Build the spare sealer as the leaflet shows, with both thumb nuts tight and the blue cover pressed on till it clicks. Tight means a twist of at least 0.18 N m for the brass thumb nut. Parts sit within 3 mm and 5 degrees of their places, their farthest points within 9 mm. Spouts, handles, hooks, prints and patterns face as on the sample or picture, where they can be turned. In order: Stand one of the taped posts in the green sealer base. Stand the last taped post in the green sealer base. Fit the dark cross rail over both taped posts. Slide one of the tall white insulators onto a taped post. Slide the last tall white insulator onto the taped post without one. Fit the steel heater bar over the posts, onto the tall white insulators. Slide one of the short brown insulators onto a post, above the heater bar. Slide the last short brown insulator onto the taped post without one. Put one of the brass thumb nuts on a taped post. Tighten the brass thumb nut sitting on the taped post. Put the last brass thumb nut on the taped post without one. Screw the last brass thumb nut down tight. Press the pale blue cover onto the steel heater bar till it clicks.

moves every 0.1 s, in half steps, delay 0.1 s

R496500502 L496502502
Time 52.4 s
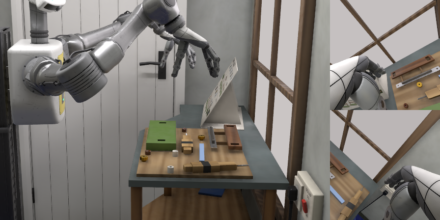C515 R524568620500600500599500515104t509490633i525612635m507613635r489613631e448562557 L514580734500600500401500484104t509510633i525388635m506387635r489387631e459548814

R496496502 L496496502
R498484500e506486503 L498484502e502482498
R498468500e506468503 L498468502e502466498
R496452500e506456503 L496454500e502454498
R494448503e511456505 L496450502e500452498
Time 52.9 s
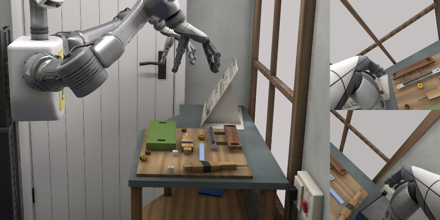C515 R524563620500600500599500516104t509490633i525612635m507613635r489613631e448558557 L514575734500600500401500484104t509510633i525388635m506387635r489387631e459544814

R496448502e511456507 L496450502e500452498
R498456502e509460505 L498456502e502456498
R498460502e506460503 L498458502e502458498
R498460502e506460503 L498460502e502458498
R496460500e506460503 L496462502e502458498
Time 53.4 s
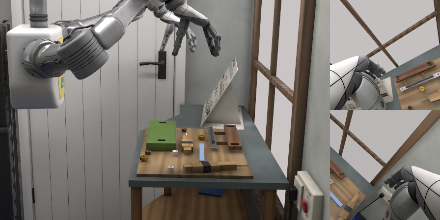C515 R524551620500600500599500515104t509490633i525612635m507613635r489613631e449547558 L514563734500600500401500484104t509510633i525388635m506387635r489387631e459532814

R496460500e506460501 L496462502e502458500
R496470502e502460500 L496470502e502462500
R496484502 L498484500
L498498500
hold
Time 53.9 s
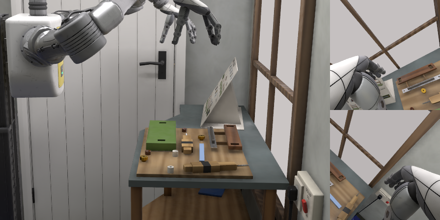C515 R524543620500600500599500516104t509490633i525612635m507613635r489613631e448537557 L513555734500600500401500484104t509510633i525388635m506387635r489387631e459523814

hold
hold
R509500521t500501500i500499500m500499500r500499500
R525500541t501504501i500496501m500495500r500496500
R545502567498502500500t501507501i500493501m500492500r500492500 L499502504
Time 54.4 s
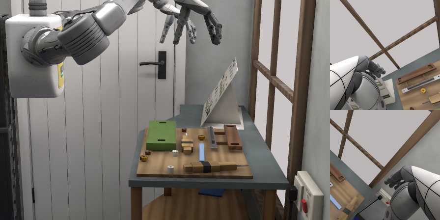C515 R525543623500600500599500516104t509491633i525611635m507612635r489612631e450538558 L513555734500600500401500484104t509510633i525388635m506387635r489387631e459523814

R555502584t502509500i500491500m500490500r500490500
R558502596496504499500t502511500i500489500m500490500r500489500
R556506598t502510500i500491499m500489500r500489500
R550514599496504499500t502510500i500491500m500489500r500489500
R544526599496504499500t502510500i500490500m500489500r500489500
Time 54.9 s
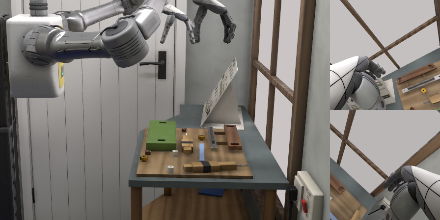C515 R540544645499600498599501513075t511505634i525597635m506597635r489597631e474542576 L514556735500600500401500484104t509510633i525388635m506387635r489387631e459523814

R534544599496504497500t502511500i500489500m500489500r500489500
R524558596498504496500t502510500i500489500m500489500r500489500e547520567
R509572588498504498500t502510500i500489500m500490500r500495500e532512550
R495582577498504498500t501507500i500495500m500495500r500495500e525516543
R480590567498504498500t500502500i500496500m500497500r500496500e520534534
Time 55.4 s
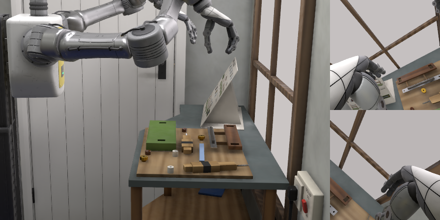C515 R548555667500600495600501509046t513519634i525582636m506581635r489582631e488545594 L514556735500600500401500484104t509510633i525388635m506387635r489387631e459523814

R471594560498504498500t500498500i500499500m500499500e517544536
R468598554496504499500t500507499i500494499m500497499e516552534
R466596553498504500500t500501500i500499500m500499500e514550535
R464600551498504500500t500503500i500498500m500499500
R464596551498504500500t500498500i500502500m500501500
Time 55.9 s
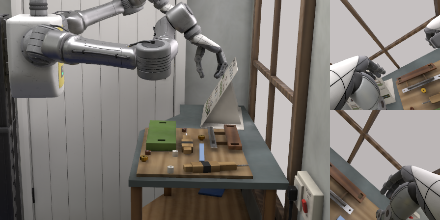C515 R541582684500600492600500505036t514525634i525576635m506577635r489578631e492556602 L514556735500600500401500484104t509510633i525388635m506387635r489387631e459523814

R464598549496504500500t500499500
R464598549496504500500
R464598549496504499500
R464600549496504499500e502556548
R465600547498504498500e500552546
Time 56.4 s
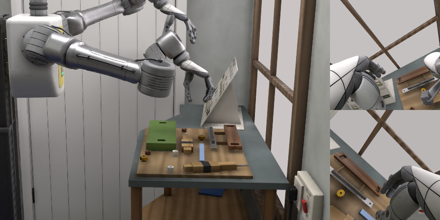C515 R533605695500599488600500501038t514524634i525577635m506578635r489578631e494572613 L514556735500600500401500484104t509510633i525388635m506387635r489387631e459523814

R469600542498504500500e495552545
R472600538498504500500e491556541
R478596531e488552534
R484580520e489540522
R491556509
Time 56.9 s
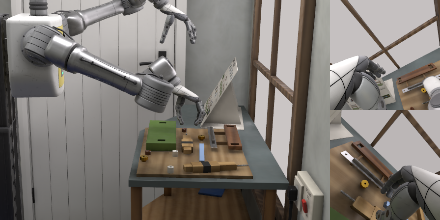C515 R526631706500599486600500498038t514524634i525577635m506578635r489578631e492586624 L514556735500600500401500484104t509510633i525388635m506387635r489387631e459523814

R494528503
R496510499
hold
hold
R500516498
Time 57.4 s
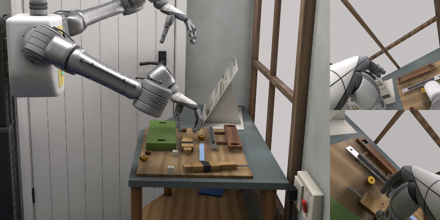C515 R524638707500599486600500498038t514524634i525577635m506578635r489578631e491590625 L513556735500600500401500484104t509510633i525388635m506387635r489387631e459523814

R500534498
R500542498
R498538498
R498532498500500500500
R498524498
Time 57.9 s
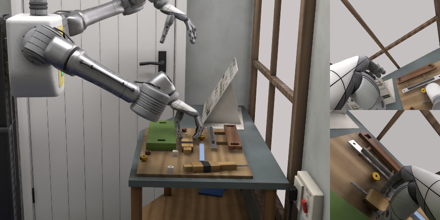C515 R525646707500599486600500498038t514524634i525577635m506578635r489578631e489594625 L514556735500600500401500484104t509510633i525388635m506387635r489387631e459523814

R498514498
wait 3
Rt500499501
hold
R498502498
hold
hold
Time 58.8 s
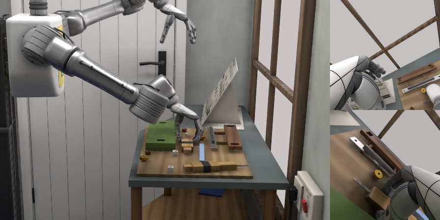C515 R525648706500599486600500498038t514523635i525577635m506578635r489578631e488596625 L514556735500600500401500484104t509510633i525388635m506387635r489387631e459523814

hold
R498502500t501505499i500498500m500497500r500496500
Rt501507499i500496500m500496500r500495500
Rt501506500r500495500
Rt500499500i500496500m500496500r500500499
Ri500496500m500496500
Ri500496500m500496500
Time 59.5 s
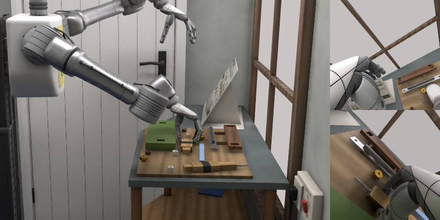C515 R525649706500599486600500498031t515527634i525574635m506574635r489576632e488596625 L514556735500600500401500484104t509510633i525388635m506387635r489387631e459523814

Ri500496500m500496500
Ri500495500m500496500r500501501
Ri500495500m500496500
Ri500495500m500501500
Rt501507499i500497499m500499500r500499500
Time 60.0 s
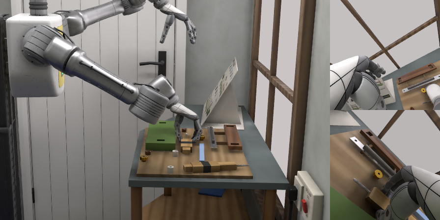C515 R525649706500599486600500498028t514524634i525569636m506569635r489577631e488596625 L514556735500600500401500484104t509510633i525388635m506387635r489387631e459523814

Rt502520495i499492497m500496498r500497499
Rt503531491i498486494m500492497r500495499
Rt503531489i498483493m500491496
Rt503530490i498481493m500490496r500496499
Rt503530490
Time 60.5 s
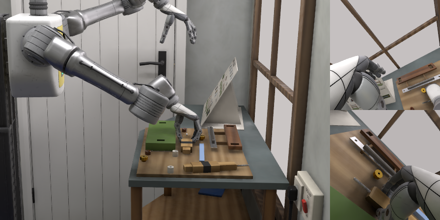C515 R525649706500599486600500498024t515528634i525568635m507569635r489575631e488596625 L514556735500600500401500484104t509510633i525388635m506387635r489387631e459523814

Rt503530490i497482494
Rt503530490
Rt503531490
R498492498t503531490e508486501
R498476498t503531490
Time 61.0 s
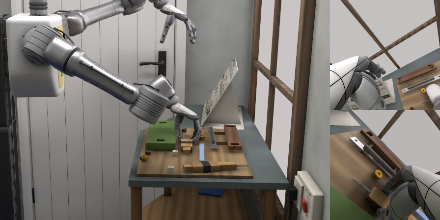C515 R524649707500599486600500498024t515527634i525568635m507568635r489575631e488596625 L514556735500600500401500484104t509510633i525388635m506387635r489387631e459523814

R498456500506500499500t503530490
R496438500516500500500t503530490
R496432499526500501500t503530490
R494440499534500500500t503530490
R492448501538500499500t503530490e485498447
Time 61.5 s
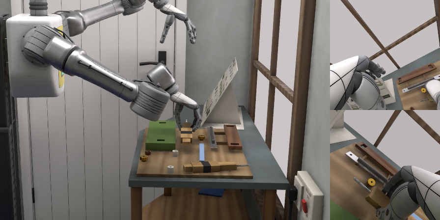C515 R524635707500600500600500498024t515527634i525568635m507568635r489575631e489592620 L513556735500600500401500484104t509510633i525388635m506387635r489387631e459523814

R492450503538500499500t503530490e484500450
R491452507538500499500t503530490e482504454
R489454509540500499500t502530490
R486456514540500499500t502530490
R484456516538500499500t502530490
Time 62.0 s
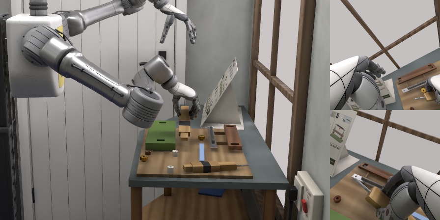C515 R522623710500595531600500498024t515527634i525568635m507568635r489575631e484594608 L514556735500600500401500484104t509510633i525388635m506387635r489387631e459523814

R482460520538500499500t502530490
R483464524538500499500t502530490
R479468527538498499500t502530490
R478472531540498499500t502530490e471540495
R476476533540500497500t502530490
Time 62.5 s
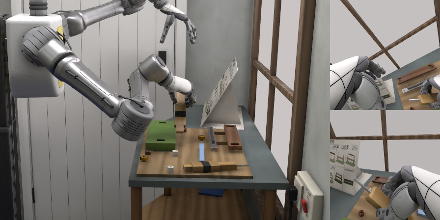C515 R518611718500577564600500499024t515527634i525568635m507568635r489575631e477602603 L514556735500600500401500484104t509510633i525388635m506387635r489387631e459523814

R476478535540500497500t502530490
R474482537538500499500t502530490
R475486539538500499500t502530490
R473490540538500499500t502530490
R473492540540500499500t502530490e442568537
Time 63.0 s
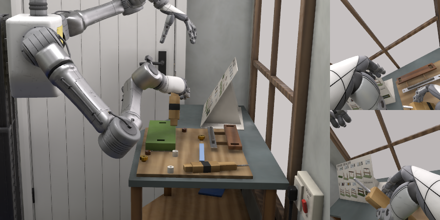C515 R512605727501553585600499499024t515527634i525568635m507568635r489575631e467617607 L514556735500600500401500484104t509510633i525388635m506387635r489387631e459523814

R471494542540500499500t502530490
R471496544540500499500t502530490
R468500552536500500500t502530490
R462506565526500499500t502530490
R463518561516500500500t502530490e448540571
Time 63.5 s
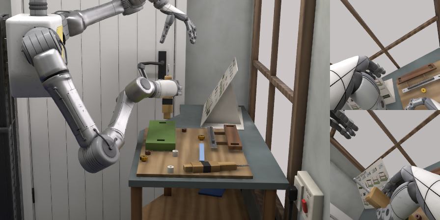C515 R505602741501519598600499499024t515527634i525568635m507568635r489574631e449636620 L514556735500600500401500484104t509510633i525388635m506387635r489387631e459523814

R475530539t502530490e463524541
R490530513t502530490e480512515
R496518500t502530490e494504503
Rt502530490e504498500
Rt502530490
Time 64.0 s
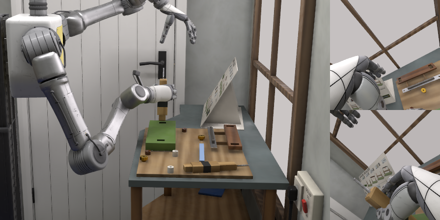C515 R501607748501514599600499499024t515527634i525568635m507568635r489574631e439642630 L514556735500600500401500484104t509510633i525388635m506387635r489387631e459523814

Rt502530490
R498504498502500498500t502530490
R496508497t501530490
R495512495502502498500t501530490
R498514496t501530490
R498514498t501530490i498483494
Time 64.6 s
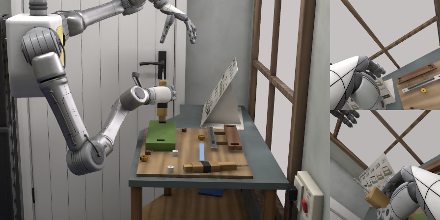C515 R500609748501514599600498499024t515527634i525568635m507568635r489574631e437643630 L514556735500600500401500484104t509510633i525388635m506387635r489387631e459523814

R498514498t501530490
R500512498t501530490
Rt501530490
Rt501530490
Rt501530490
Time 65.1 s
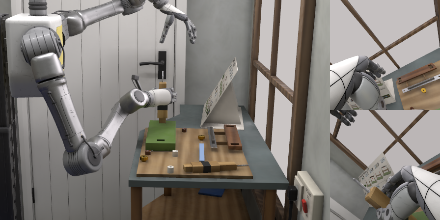C515 R500611748502513599600498498024t515528634i525568635m507568635r489575631e434644630 L513556735500600500401500484104t509510633i525388635m506387635r489387631e459523814

Rt501530490
R498510498t503541483i497477491m499487495r500495499
R498516498t504543481i497475490
R498524498t504545480i497473489m499484494
R500528500498500500500t504544480r500494499
R502530500t504544480
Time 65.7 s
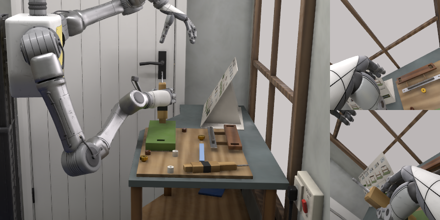C515 R500612748502512599600498499023t515527634i531567635m508568635r489575631e433644630 L513556735500600500401500484104t509510633i525388635m506387635r489387631e459523814

R504530500t505547479i489478491m498486494
R504532500t505548479
R504530498t505548478i490478490
R502526498t505546479i493475489e497500494
R500520498t505546479i494474488r501494498
